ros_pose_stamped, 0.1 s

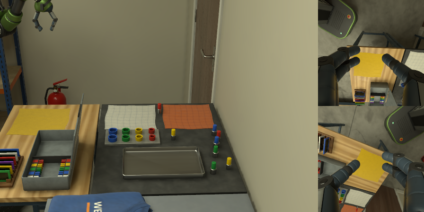R 441 -240 1198, 0 0 -100, -86 51 0, 40, tips 0 -29 145, 12 28 146, -12 28 146. L 443 240 1197, 0 0 -100, 87 49 0, 40, tips 0 29 145, 12 -28 147, -12 -28 147. Base. Camera 1952 -1365 1868, -41 78 -46, 88 47 2
right_pose: {position: {x: 0.4406, y: -0.2399, z: 1.1977}, orientation: {x: 0.497, y: -0.868, z: 0.001, w: 0.000}}
right_gripper: {position: 0.0398}
right_thumb: {thumb_x: 0.0000, thumb_y: -0.0291, thumb_z: 0.1454}
right_index: {index_x: 0.0115, index_y: 0.0278, index_z: 0.1463}
right_middle: {middle_x: -0.0115, middle_y: 0.0278, middle_z: 0.1463}
left_pose: {position: {x: 0.4433, y: 0.2400, z: 1.1967}, orientation: {x: 0.504, y: 0.864, z: -0.002, w: 0.002}}
left_gripper: {position: 0.0397}
left_thumb: {thumb_x: 0.0000, thumb_y: 0.0290, thumb_z: 0.1455}
left_index: {index_x: 0.0115, index_y: -0.0277, index_z: 0.1466}
left_middle: {middle_x: -0.0115, middle_y: -0.0278, middle_z: 0.1466}
base: {forward: 0.0000, left: 0.0000, turn_left: 0.000}

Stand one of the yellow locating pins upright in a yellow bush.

right_pose: {position: {x: 0.4402, y: -0.2412, z: 1.1975}, orientation: {x: 0.497, y: -0.868, z: 0.000, w: 0.000}}
right_gripper: {position: 0.0397}
right_thumb: {thumb_x: 0.0000, thumb_y: -0.0286, thumb_z: 0.1456}
right_index: {index_x: 0.0115, index_y: 0.0276, index_z: 0.1462}
right_middle: {middle_x: -0.0115, middle_y: 0.0276, middle_z: 0.1462}
left_pose: {position: {x: 0.4434, y: 0.2388, z: 1.1970}, orientation: {x: 0.504, y: 0.864, z: -0.001, w: 0.001}}
left_gripper: {position: 0.0400}
left_thumb: {thumb_x: 0.0000, thumb_y: 0.0294, thumb_z: 0.1451}
left_index: {index_x: 0.0115, index_y: -0.0281, index_z: 0.1467}
left_middle: {middle_x: -0.0115, middle_y: -0.0281, middle_z: 0.1467}
base: {forward: -0.0052, left: 0.0147, turn_left: -0.012}
